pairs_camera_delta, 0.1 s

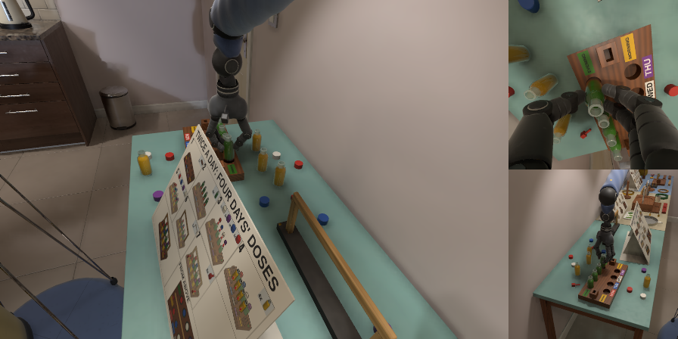R -82 -84 811, -5 72 69, -99 -11 5, 25, tips 0 -24 176, 15 24 178, -15 24 178. Camera 543, 6 -78 -62

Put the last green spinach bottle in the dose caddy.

position x=+0 y=+1 z=+0 rotation rx=-0.1 ry=-0.3 rz=+0.4 grip=-15 thumb thumb_x=+0 thumb_y=+15 thumb_z=-5 index index_x=+0 index_y=-11 index_z=-4 middle middle_x=+0 middle_y=-13 middle_z=-4
